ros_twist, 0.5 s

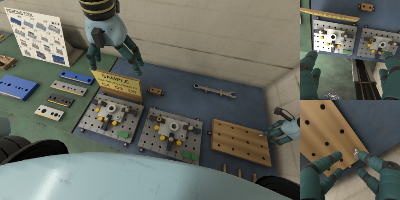R 329 -515 101, 0 1 -100, 71 -71 -1, 27, tips 18 -21 131, 19 22 131, -19 21 131, -19 -21 131. L 362 141 396, 0 0 -100, 0 -100 0, 112, tips 19 66 131, 19 -66 131, -19 -66 131, -19 66 131. Base. Camera 117 8 653, 48 7 -87, 15 -99 0

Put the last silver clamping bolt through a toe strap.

right_twist: {linear: {x: 0.002, y: -0.029, z: -0.023}, angular: {x: 0.00, y: 0.00, z: 0.13}}
right_gripper: {position: 0.027}
right_thumb: {thumb_x: 0.000, thumb_y: 0.000, thumb_z: 0.000}
right_index: {index_x: 0.000, index_y: 0.000, index_z: 0.000}
right_middle: {middle_x: 0.000, middle_y: 0.000, middle_z: 0.000}
right_ring: {ring_x: 0.000, ring_y: 0.000, ring_z: 0.000}
left_twist: {linear: {x: 0.000, y: -0.001, z: 0.000}, angular: {x: 0.00, y: 0.00, z: 0.00}}
left_gripper: {position: 0.112}
left_thumb: {thumb_x: 0.000, thumb_y: 0.000, thumb_z: 0.000}
left_index: {index_x: 0.000, index_y: 0.000, index_z: 0.000}
left_middle: {middle_x: 0.000, middle_y: 0.000, middle_z: 0.000}
left_ring: {ring_x: 0.000, ring_y: 0.000, ring_z: 0.000}
cmd_vel: {linear: {x: 0.000, y: 0.000}, angular: {z: 0.000}}
